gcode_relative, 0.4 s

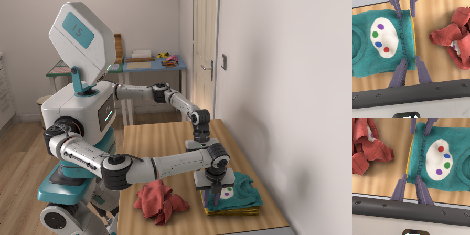R 579 -253 70, -5 26 -97, 98 20 1, 26. L 555 -119 71, 6 -28 -96, -98 -21 0, 26. Base. Camera 531 -1051 795, -8 90 -43, 100 8 -2

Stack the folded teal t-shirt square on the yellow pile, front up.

T1 G91 G1 X-4.6 Y-1.1 Z4.7 A-0.4 B0.4 C0.0 S32.4
T2 G91 G1 X-4.3 Y-0.8 Z4.7 A-0.1 B0.3 C0.2 S31.4
